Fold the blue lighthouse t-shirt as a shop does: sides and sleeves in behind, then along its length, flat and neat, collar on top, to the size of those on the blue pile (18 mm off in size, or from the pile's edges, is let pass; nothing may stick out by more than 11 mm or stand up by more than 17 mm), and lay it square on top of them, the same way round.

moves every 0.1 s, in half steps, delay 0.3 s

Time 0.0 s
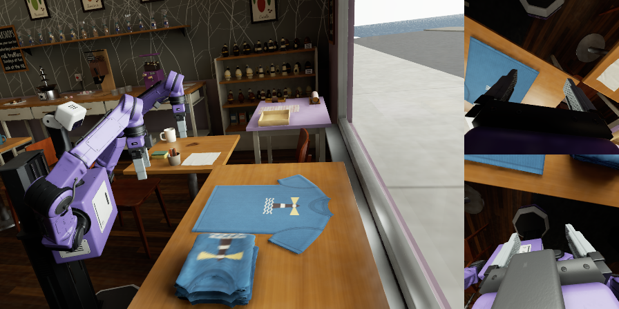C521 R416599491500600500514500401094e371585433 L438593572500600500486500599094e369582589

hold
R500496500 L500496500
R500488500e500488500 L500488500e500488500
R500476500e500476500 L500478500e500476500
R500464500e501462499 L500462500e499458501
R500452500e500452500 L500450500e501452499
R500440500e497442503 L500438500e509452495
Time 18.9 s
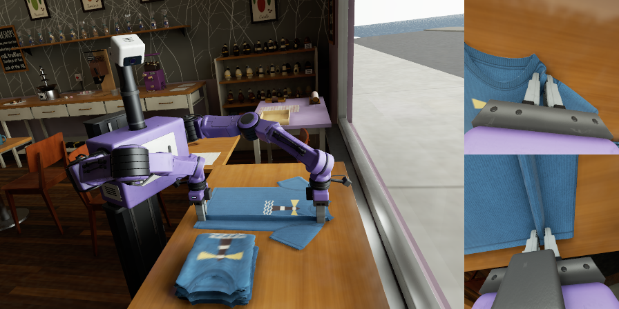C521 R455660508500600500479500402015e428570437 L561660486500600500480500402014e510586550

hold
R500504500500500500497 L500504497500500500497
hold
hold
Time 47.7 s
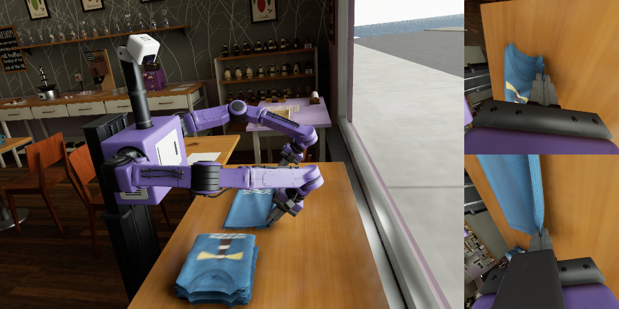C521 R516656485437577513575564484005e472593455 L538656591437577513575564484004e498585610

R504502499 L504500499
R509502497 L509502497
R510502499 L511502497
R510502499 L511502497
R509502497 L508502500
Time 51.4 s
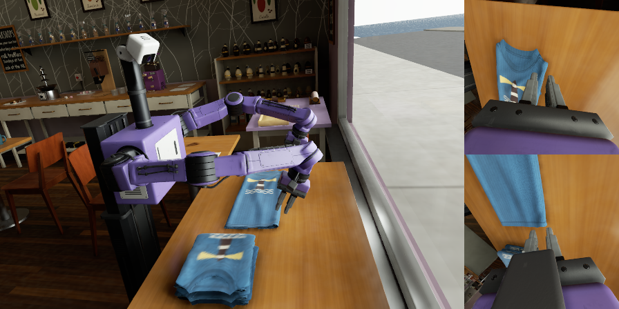C521 R527644483460591508589541481021e471584451 L549644589460591509589541482020e496576616

hold
hold
R500494503501498499538 L497494497501498499538
R501488507500496497500 L493488496502494496500
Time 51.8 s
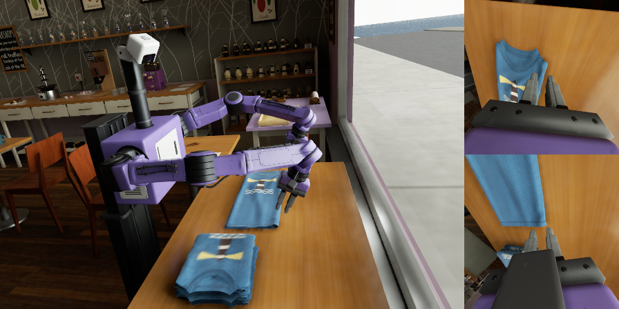C521 R527644483460591508590540481021e470584451 L549644589460591508589541481020e495576616

R503480511500490494500 L486480491502490493500
R504474516502486493500 L480474488502486493500
R507462521503480489500 L475462482503482489500
R508454528506476486500 L467454477505476487500
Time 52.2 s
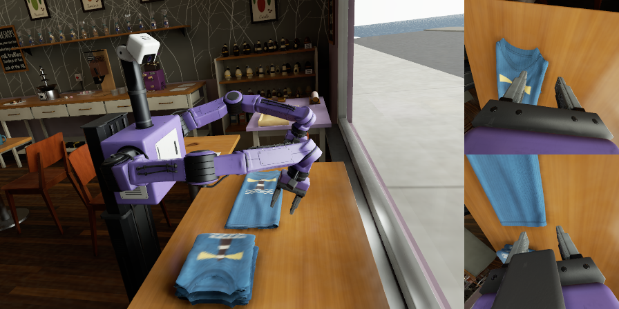C521 R528643484461592508590540483059e470583451 L549643588461592508590540483058e495575617

R511446534506472483500 L460446472505470485500
R510440540506468480500 L454440469505466482500
R512438544506464478500e498478507 L451438466506464480500e457452541
R512442547506462478500 L450440465505464479500
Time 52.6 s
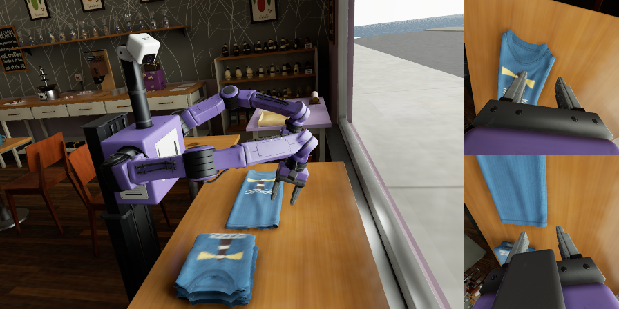C521 R529636487466594505594534494059e470580451 L544636585467594506594533494058e492569622

R513448548506462478500 L450446465505462479500
R513454548508462479500 L450452465506462480500
R512460547506462483500 L448460464506460483500
R510466548505460487500 L446466463505460487500
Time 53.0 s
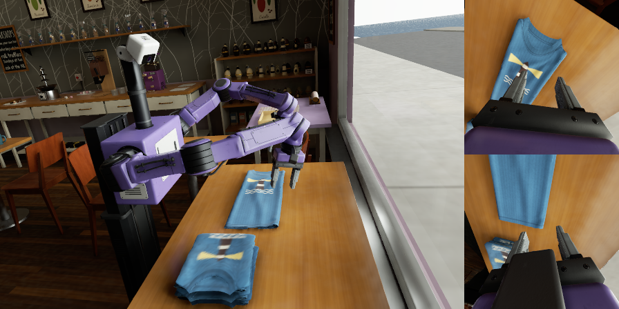C521 R531626495477597503596522515059e470576452 L536626580478597503597521515058e485560629

R509470547502458490500 L446470463503458492500
R507472548503456492500 L446472463503456494500
R506474550502456493500 L446474463502456496500
R506474550503456494500e509504538 L446474463502456496500e473468498
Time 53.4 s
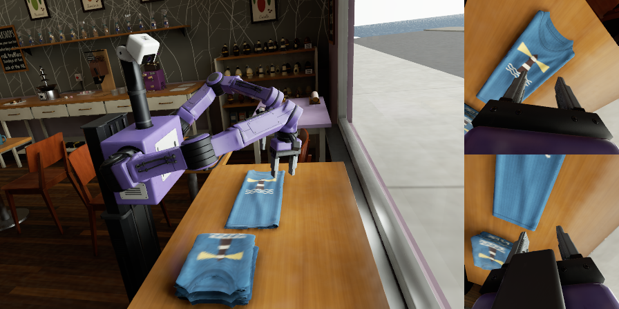C521 R533620503486599502592512538059e470573456 L528620574488599502592511538058e478553632

R505476551503456494500 L446474463502456496500e473470498
R505478551503456494500 L446476463502456496500
R503480552502456493500 L444478462502456496500
R502480551502456493500 L444480462500456494500
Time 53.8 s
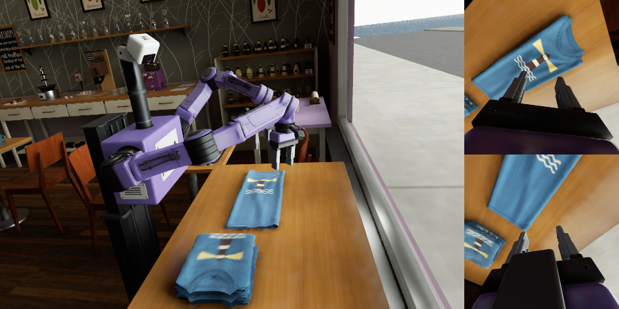C521 R534615511490599500579508560059e471573462 L519615567491600501579507561058e473547632

R502482551502458493500 L444482462500456494500
R500484552503458494500 L446484463502458496500
R500486552503458494500 L447486465502458496500e475472482
R502490551502458493500 L447490465502458496500e485484490
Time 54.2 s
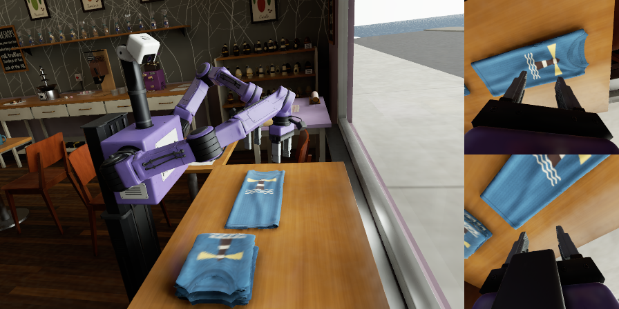C521 R535612520493600499561505579059e473573470 L509611561494600500561504579058e467541630

R500492547502460493500 L451492466502462496500e493494496
R500494544503466494500 L455494471502466496500e499496496
R499496537502472496500 L464496477500472497500e499498496
R499498528502478496500 L471498481500478497500e500498497
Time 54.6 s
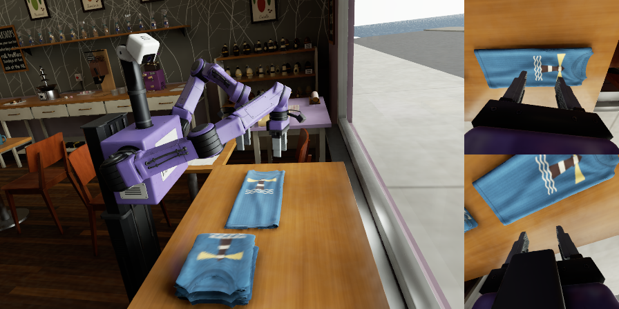C521 R535609528497600499540502592059e473573477 L500609555497600500540501592058e463535627

R500500520500484497500 L481500485500484497500e503500497
R500498514501488499500 L486498488501488499500e504502499
R500500508
L494500497
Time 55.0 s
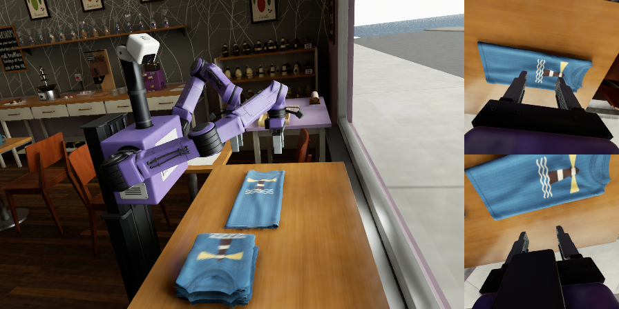C521 R535609535500600500523501597059e473574482 L494609551500600500523500597058e462535626

hold
hold
hold
R500504500 L500504500
R499508501 L501508499
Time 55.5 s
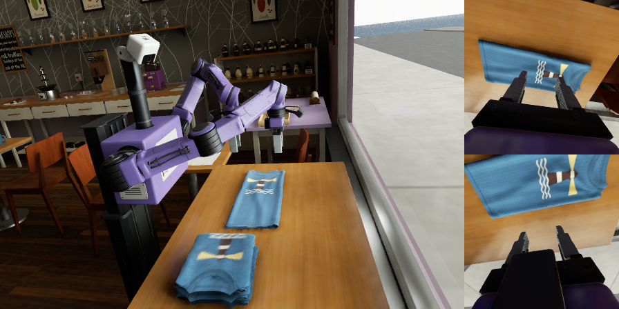C521 R535609536500600500521500598059e472574483 L493609550500600501520499598058e463535626

R499518501 L502518496
R496526501 L502526496
R494536503 L502536493
R494544503 L502544493
R493552504e507532482 L503552492
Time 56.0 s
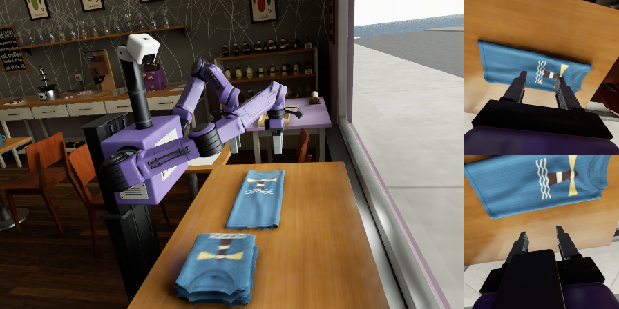C521 R534610536500600500521500598059e473574483 L493610550500600501520499598058e463535625

R493556504e507536485 L502556490e529514489
R491558505 L502558490e530516488
R494560506 L500560492e529516486
R494560506 L502558493
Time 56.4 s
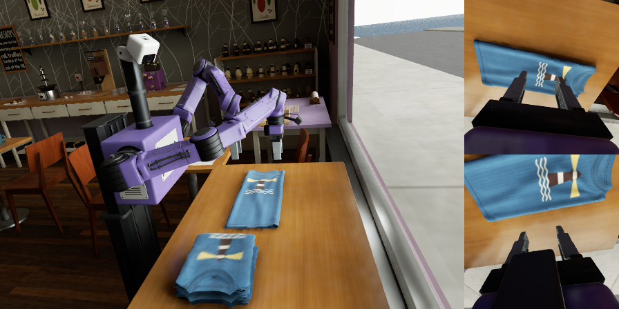C521 R534617537500600500521500598059e474578480 L493617549500600501520499598058e466536623

R494558503 L500558494
R494558503 L502558496
R496558501 L502560496
R497560503 L502558496
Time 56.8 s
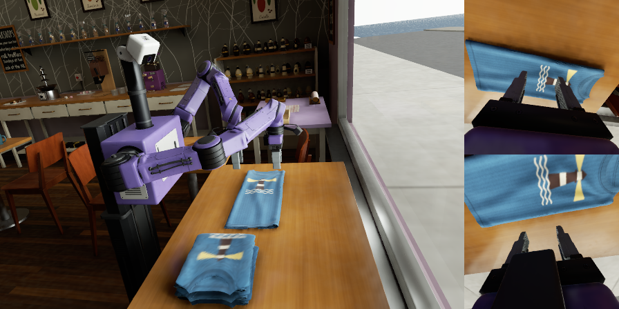C521 R532627538500600500521500598059e475584478 L494627547500600501520499598058e471538620

R499560501e502536496 L500560497e527518482
R497560500e500538497 L499558499e520514489
R499558501 L500560500e527522482
R500558500 L500558500
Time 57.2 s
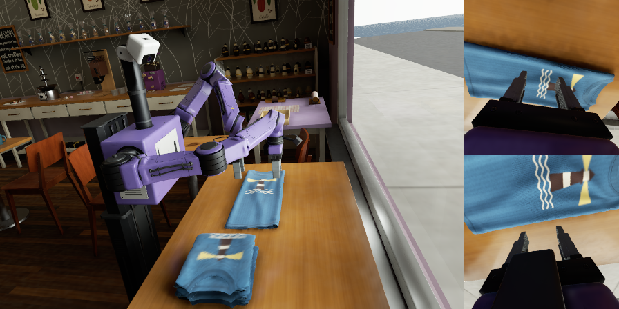C521 R532637538500600500521500598059e475588477 L494637546500600501520499598058e475540616

R500558500 L500558500
R500558500 L500556500
R499554499 L500554500
R500546500e497528503 L500546500
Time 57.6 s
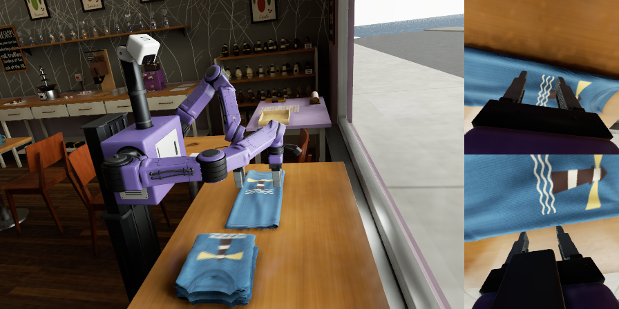C521 R532648538500600500521500598059e475595476 L494648546500600501520499598058e481544612

R500538500 L500536500e517518489
R500526500 L499526501e514514495
R499518501 L500518500e509512497
Le504504496
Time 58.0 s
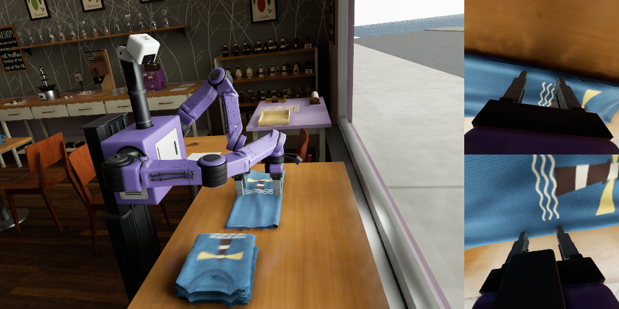C521 R532656538500600500521500598059e475598477 L494656546500600501520499598058e483546608

R499506499
L500504500
hold
R500504500
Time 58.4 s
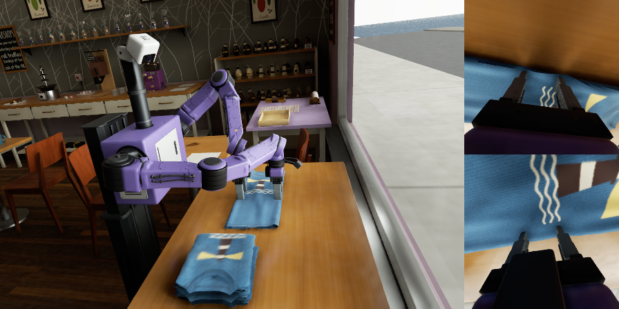C521 R531660538500600500521500598059e474601477 L494660546500600500520500598058e485548607

hold
R500504500500500500497 L500504500500500500497
hold
R500506500500500500497
L499504501500500500497
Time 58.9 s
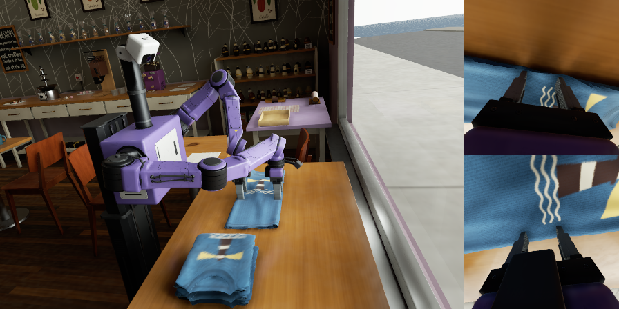C521 R532660538500600500521500598059e474601477 L494660546500600500520500598058e485548607

R500506500499500501497
L500504500500500500497
R500504500499500501497
L500504500500500503497
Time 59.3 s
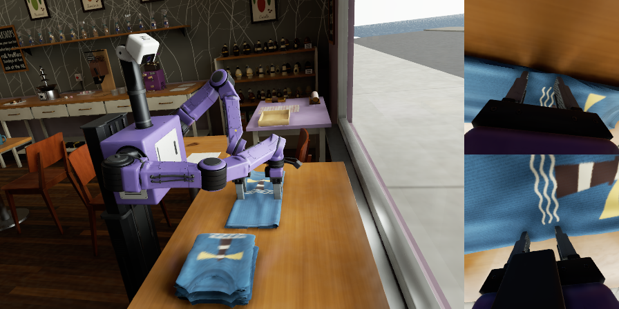C521 R531660538500600500521500598051e474601477 L494660546501600500520500598052e485548607

R501506499500500500497
L500504500501500501497
R501506499500500500497 L500504500500500500500
L500504500500500500497
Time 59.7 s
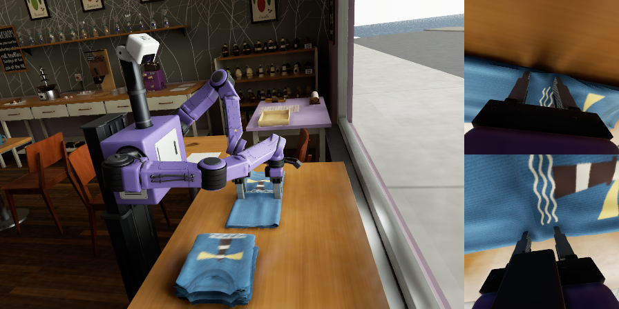C521 R531660538500600500521500598046e474601477 L494660546500600500520500598047e485548607

R500506500500500500497
L501504501500500500497
R500506500500500500497
L500504500500500500497
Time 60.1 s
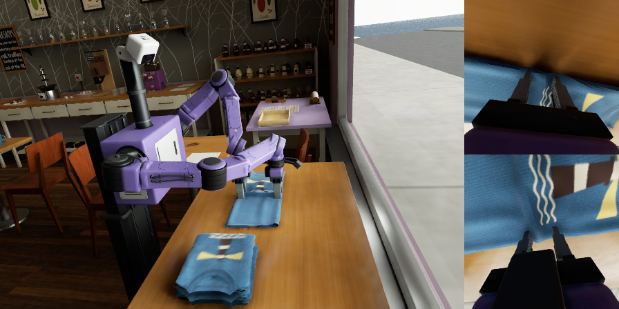C521 R531660538500600500521500598041e474601477 L494660546500600500520500598042e485548607

R501506499500500503497
L500504500501500501497
R501506499499500501497
R501506499500500500500 L500504500501500501497
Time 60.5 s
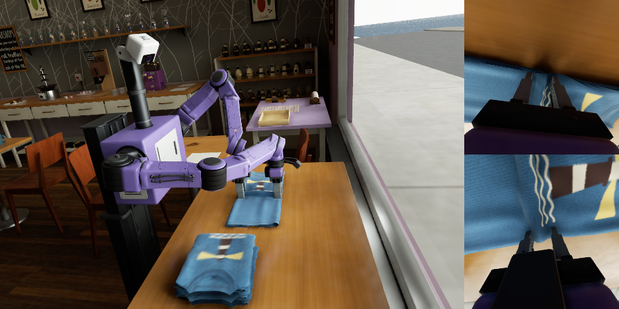C521 R531660538501600500520500598036e474601477 L494660546501600500520500598037e485548607

R500506500500500500497
L500504500500500500497
R500506500500500500497
L501504501499500501497
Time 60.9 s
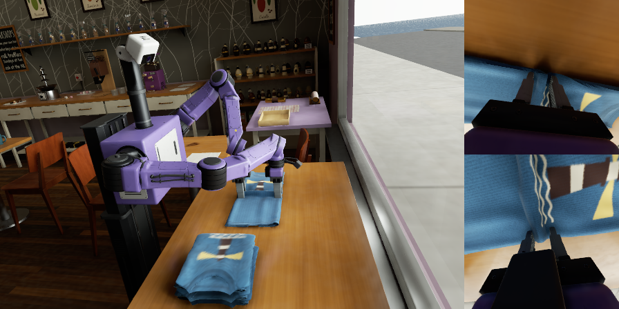C521 R532660538500600500520500598031e474601477 L494660546500600500520500598032e485548607

R501506499500500500497
L500506500500500500497
R501506499499500501497
L500504500500502500497
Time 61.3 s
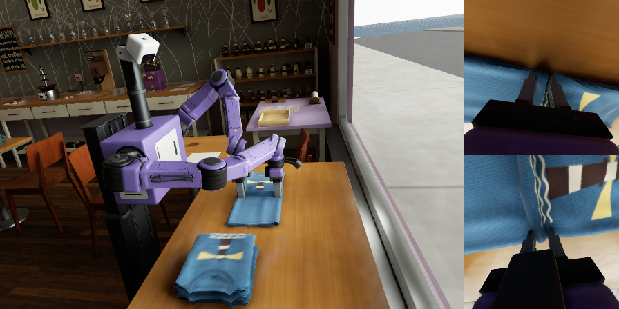C521 R531660538500600500520500598026e474601477 L494660546500600500520500598028e485548607

R500506500500500500497
R500506500500500500500 L501506501501500501497
R500506500500500500497 L500506500501500501500
L500506500501500501497
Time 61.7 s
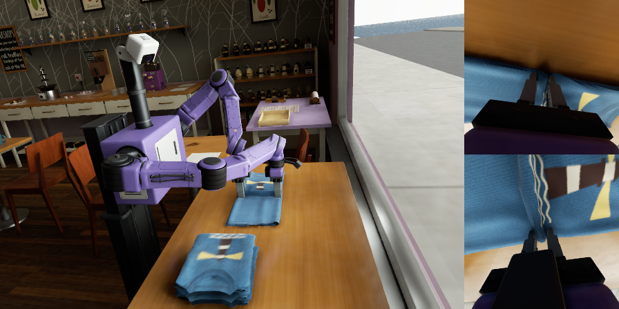C521 R531660538500600500520500598022e474601477 L494660546501600500520500598023e485548607

R501506499500500500497
L500504503500500500497
R501506499500500500497
L500506500500500500497
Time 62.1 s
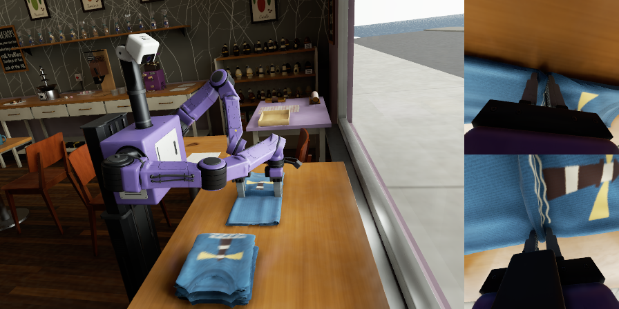C521 R531660538500600500520500598018e474601477 L494660546500600500520500598020e485548607

R500506500499500501497 L500506500
L500506500500500503497
R500506500500500503497
R500506500501500501500 L500506500500500503497
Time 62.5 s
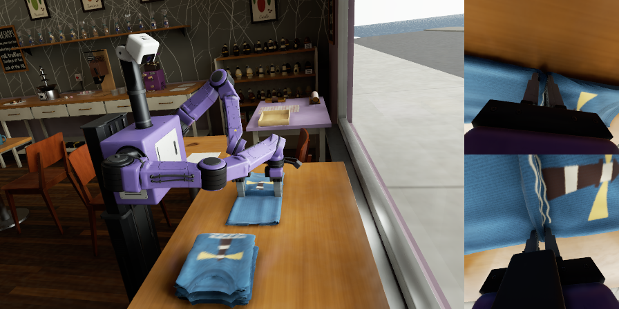C521 R531660538501600500520500598015e474601477 L494660546501600500520500598016e485548607

L500506500500500500500
R500506500500500500497 L500506500500500500497
hold
R501506501500500500497 L499506501500500500497
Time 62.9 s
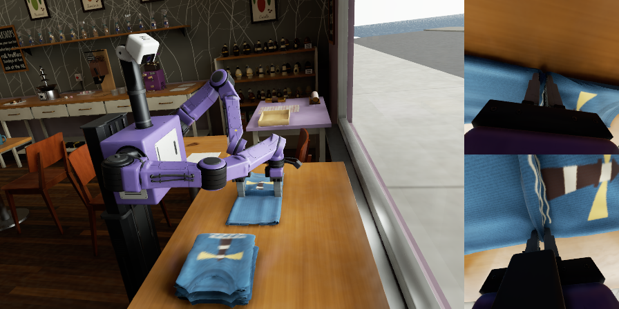C521 R531660538500600500520500598014e474601477 L494660546500600500520500598014e485548607

hold
L499506501501500501497
hold
hold
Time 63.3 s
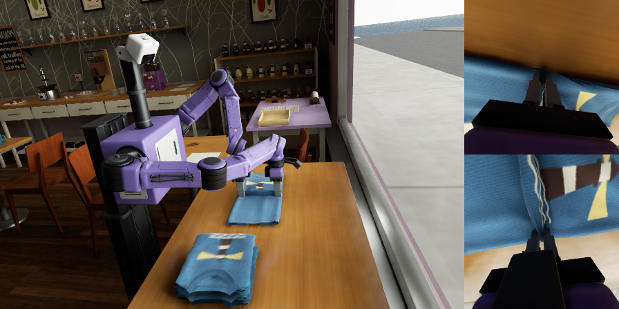C521 R531660538500600500520500598013e474601477 L494660546501600500520500598012e485548607

hold
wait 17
R500504500500500500493 L500504500499500501495
R500504500500500500493 L500504500499500501495
R501504499500500500495 L500504500500500500495
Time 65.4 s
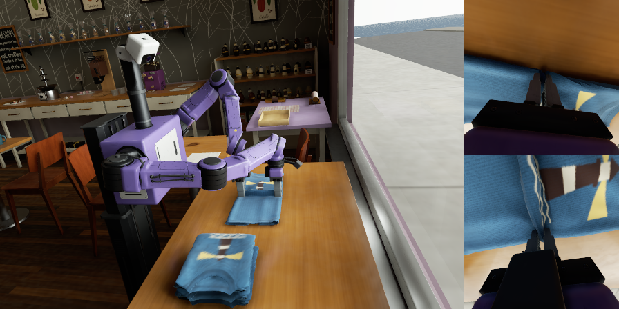C521 R531660538500600500520500598013e474601477 L494660546501600500520500598011e485548607

R501504499499500501495
R501504499499500501495
hold
R500504500500500500500
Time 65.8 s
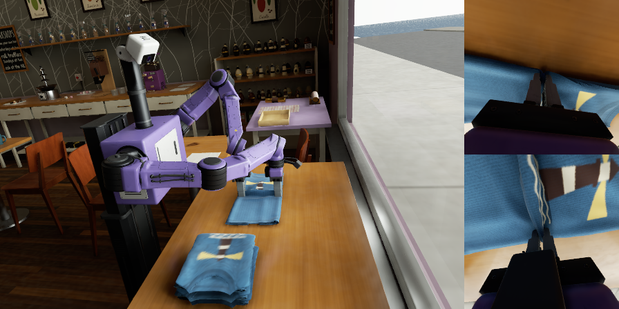C521 R531660538500600500520500598011e474601477 L494660546500600500520500598010e485548607

hold
hold
hold
hold
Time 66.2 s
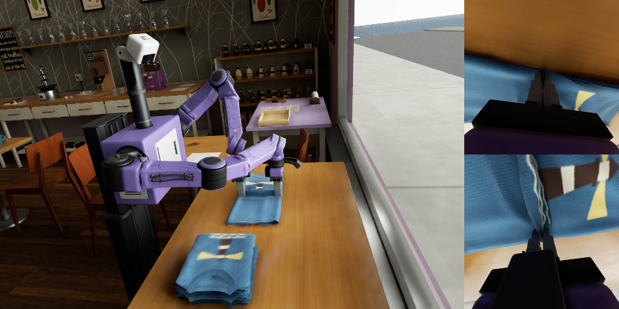C521 R531660538500600500520500598011e474600477 L494660546501600500520500598008e485547607

hold
R501500499 L500500500
R501496499 L500496500
R501490499 L500490500
R500482500 L497482500
R500472500 L497472500
R499466501 L500466500e490492521
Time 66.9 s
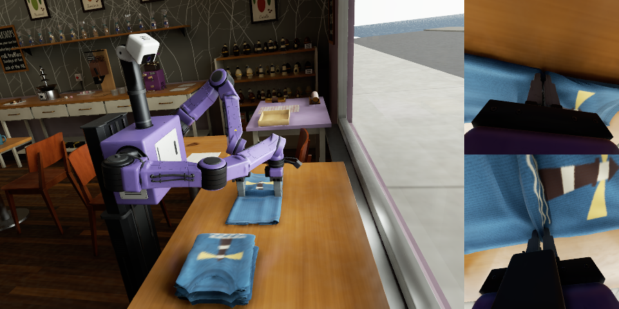C521 R531660538500600500520500598011e474600477 L494659546501600500520500598007e485547607

R500462500 L500462500e488492522
R500462500 L500462500
R500460500 L500460500
R499460499e500486497 L500460500
